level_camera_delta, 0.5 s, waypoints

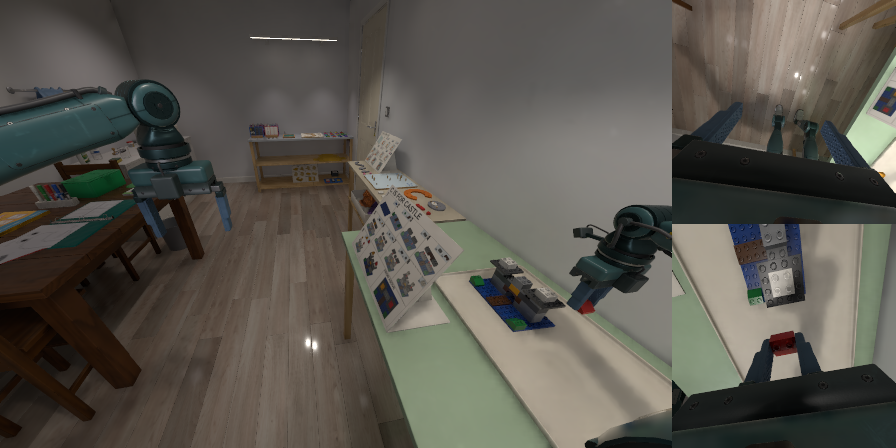R 556 408 346, 0 100 0, 99 0 17, 31. L -274 224 371, 0 100 0, 98 0 19, 110. Base. Camera 569, 0 51 86, 100 0 0

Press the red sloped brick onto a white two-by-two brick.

R500511570500504499469 L500500500
